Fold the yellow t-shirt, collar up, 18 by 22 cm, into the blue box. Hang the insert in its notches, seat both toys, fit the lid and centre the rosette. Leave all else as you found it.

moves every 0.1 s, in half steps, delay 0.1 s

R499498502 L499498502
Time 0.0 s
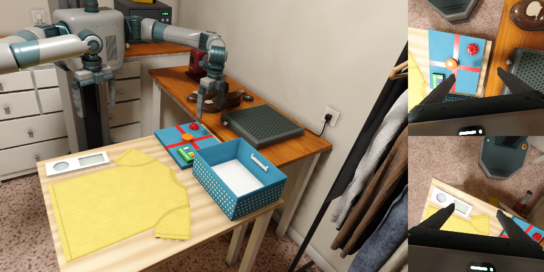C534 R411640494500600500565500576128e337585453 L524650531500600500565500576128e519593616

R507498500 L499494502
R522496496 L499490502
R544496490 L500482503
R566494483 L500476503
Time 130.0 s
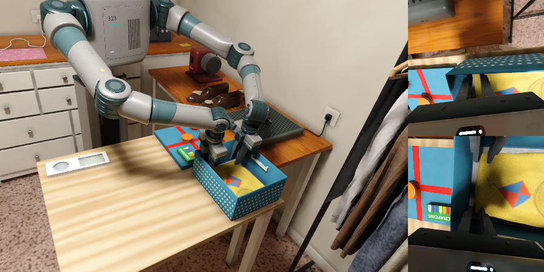C534 R524678464498598518549516415023e442595442 L554678482488599511555516418022e551588556

R500448500493500495500 L498450499493500495500
R500442497493500495500 L500442497493500495500
R500440497493500495503 L500440497493500495503
R499440494493500495500 L501438498493500495500
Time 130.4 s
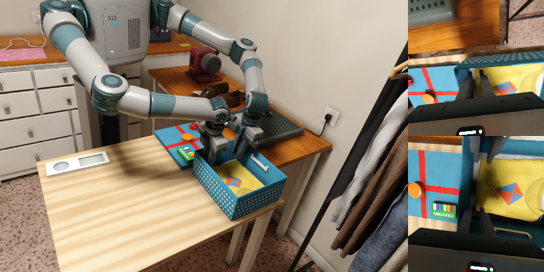C534 R524670463501599514550512414023e441591440 L555670482490599507555511418022e554584560

R501438496492500494500 L501438496491500496505
R501438496491500496500 L501438496491500496500
R502438494491500496503 L502438494492500497500e509468509
R502442494 L502442494493500495500e506468502
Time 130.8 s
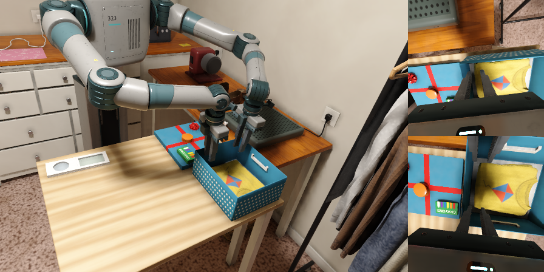C534 R525659462504600509550506414029e439585437 L555659481493600502556506417027e556579564

R503448492495500497500 L502446494495500497500e504470501
R502454494495500497500 L502452494495500497500
R502458494 L502458494497500498503
R501464496497500498500 L501464496497500498500
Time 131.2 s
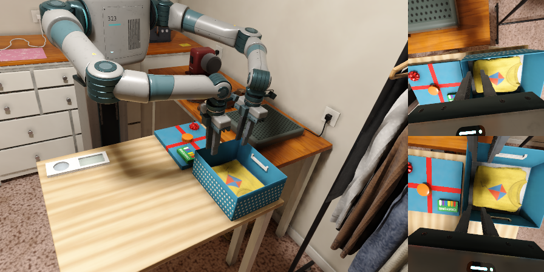C534 R526651461506600506550502413029e439580436 L556651480495600499556502417027e558573565

R500470497 L500470497
R500480497498500499500 L498480499498500499500
hold
hold
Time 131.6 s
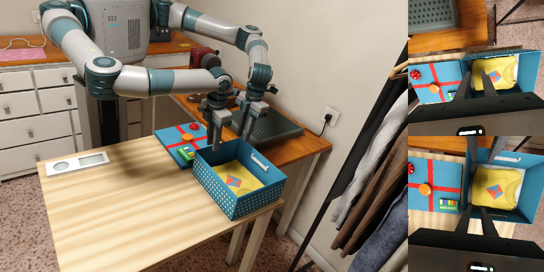C534 R526647460507600505550501413029e439576435 L556646479496600498556500417030e558571566

hold
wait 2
R492498501500500500503
R483496500500500500505 L498498499500500500504
R476496500
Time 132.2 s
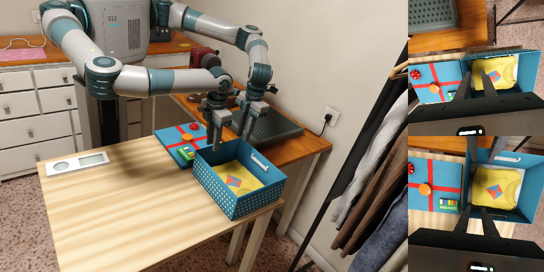C534 R526646460507600504550500413034e439576435 L556646479496600498556500417030e558571566

R468496500501500498503 L498498496501500498505
R464496499
R458496497501498498504 L498498496500502497504
R452496498 L498498496
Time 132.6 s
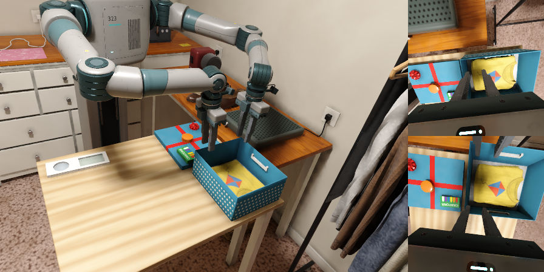C534 R521646460507600505550500413041e435576432 L557646479497600498556500417040e558571565

R447496499500498500504 L497498493501502498504
R440496499 L496498492501502498500
R435496498500498500505 L494498491501502498506
R426496497 L497500490
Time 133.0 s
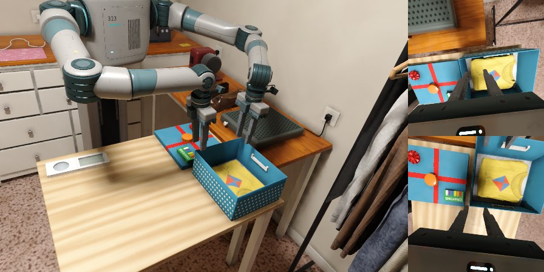C534 R512646459508600504551500414050e428577427 L556646477498600499554500416050e557571564

R420496499501498498505 L495500489501502498505
R414496497 L495500487
R411496498501498498505 L493500485502502497505
R409498497 L493500485
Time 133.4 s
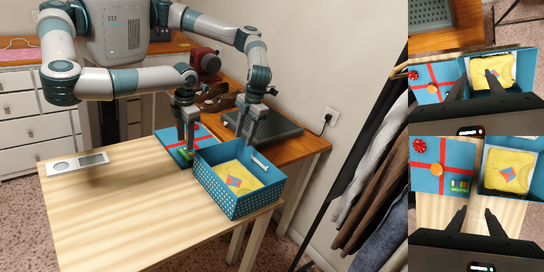C534 R500645459509600505552499414055e416577422 L556647476498600499554500416055e556571561

R407498500503498500505e424494475 L495500487501502496505
R404500500503500500500e414498476 L493500485
R401502501504500498505 L491500481498502499505
R397508500503502495500 L488504479
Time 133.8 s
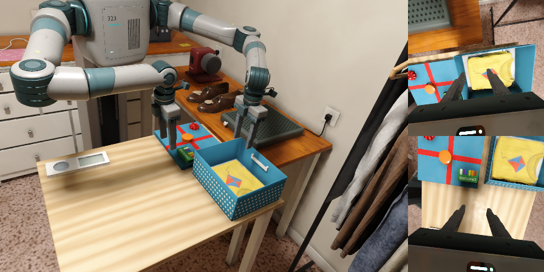C534 R485645458510599505552499415064e402576417 L555647473500600500553500415065e555571558

R391512501505502493505 L487506476500500500506
R384516501505502493500 L485508472
R381520501505502493505 L484508471500500500505
R377524501505502493500 L482510470
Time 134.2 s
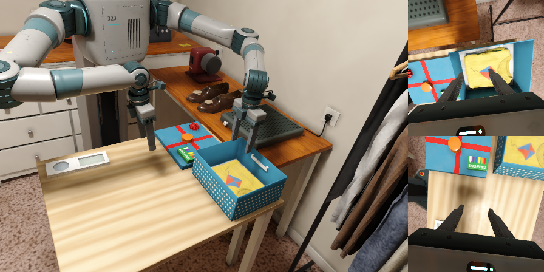C534 R467647458514599507551499414074e382578414 L553648468500600500553500415076e552572554

R378526502505502493505 L481512472498500499505
R377530503506502495500 L481514472
R380532503506502495505 L481516472500500500505
R383532505505502493500e357486535 L481518472500500500500
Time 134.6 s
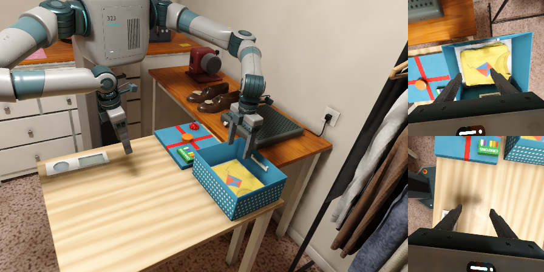C534 R446652457518598510550499414084e357580415 L550650463500600500553500415086e549573548

R389532504505502493505 L483518473500500500506
R395534509505502493500 L483520476e474508467
R403534509505504493504 L485520480498500499503
R413534509505502493500 L487522484
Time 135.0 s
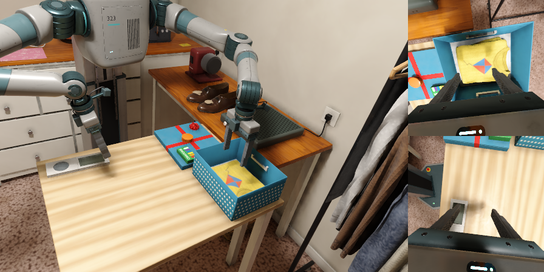C534 R426658457522597512549500413094e332578422 L547654458500600500553500415097e545575542

R421532510503502495500 L489524485
R429532511503502495500 L491530489
R433532511 L491536491
R441532510502500497500 L493540493
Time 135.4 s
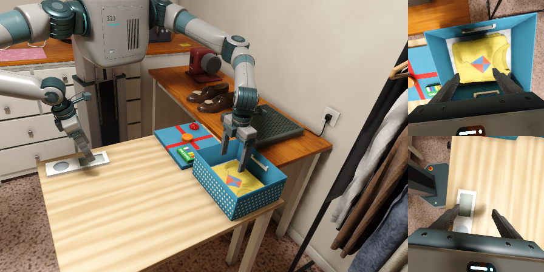C534 R412664459526595514548500412098e316574430 L545658454500600500553500415100e542577539

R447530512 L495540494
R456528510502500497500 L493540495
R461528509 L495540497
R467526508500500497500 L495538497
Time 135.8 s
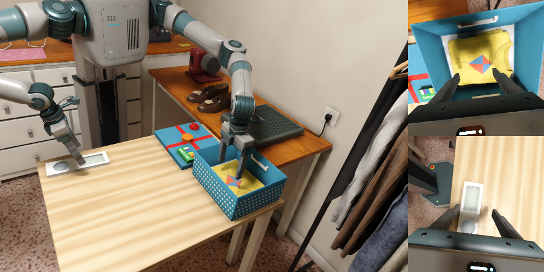C534 R402670460528595516548500412098e307571436 L544666453500600500553500415100e539582537

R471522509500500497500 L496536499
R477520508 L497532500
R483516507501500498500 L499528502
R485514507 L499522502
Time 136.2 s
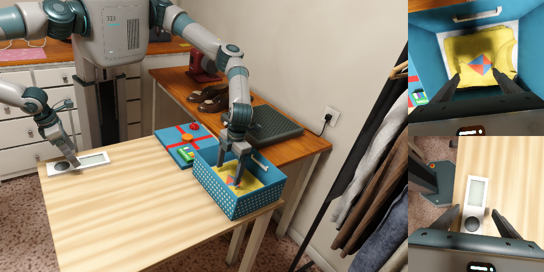C534 R397674461530594516548500412098e304569439 L544673452500600500553500415100e537586536

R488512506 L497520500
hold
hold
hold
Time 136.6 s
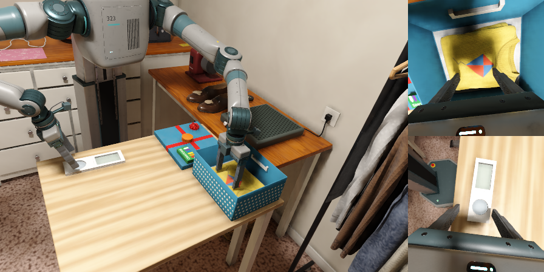C534 R395676461530594516548500412098e303569439 L543676452500600500553500415100e536588535

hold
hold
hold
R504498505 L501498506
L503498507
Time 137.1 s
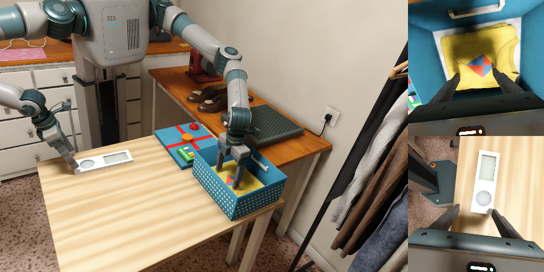C534 R395676461530594516548500412098e303569439 L543676452500600500553500415100e536588535

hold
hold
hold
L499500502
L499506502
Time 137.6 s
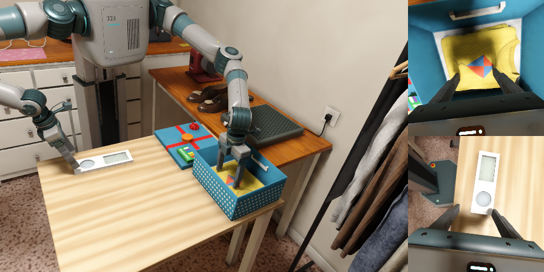C534 R396676462530594516548500412098e303569439 L544676452500600500553500415100e536588535

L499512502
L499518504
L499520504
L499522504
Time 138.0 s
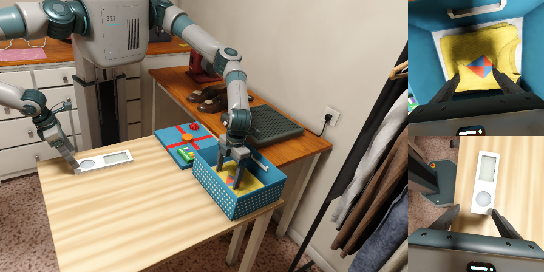C534 R396676462530594516548500412098e303569439 L544678452500600500553500415100e535590535

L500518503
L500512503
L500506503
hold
